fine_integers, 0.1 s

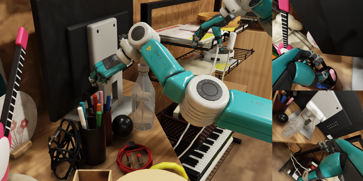R 363 40 250, 0 0 -100, 100 0 0, 63, tips 10 -8 81, 14 69 82, 3 70 83, -8 70 80, -19 69 68. L 554 255 176, 42 -13 -90, -43 -90 -7, 17, tips 10 -18 82, 16 -45 83, 4 -45 83, -6 -27 43, -14 -26 39. Camera 105 705 435, 55 -73 -41, -80 -60 0
36311,4016,25018,-22212,-22215,38,6340,982,-761,8133,1394,6941,8211,259,6984,8272,-829,7005,8029,-1858,6864,6762,55393,25545,17586,29521,-6843,6961,1719,1033,-1787,8196,1552,-4513,8302,448,-4478,8254,-591,-2652,4347,-1368,-2600,3882

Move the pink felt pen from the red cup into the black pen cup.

36319,4009,25014,-22210,-22211,7,6340,982,-761,8133,1394,6941,8211,259,6984,8273,-830,7005,8029,-1858,6864,6762,55374,25533,17589,29516,-6857,6966,1964,1031,-1623,8227,1580,-4589,8311,468,-4561,8279,-699,-2652,4342,-1429,-2603,3886
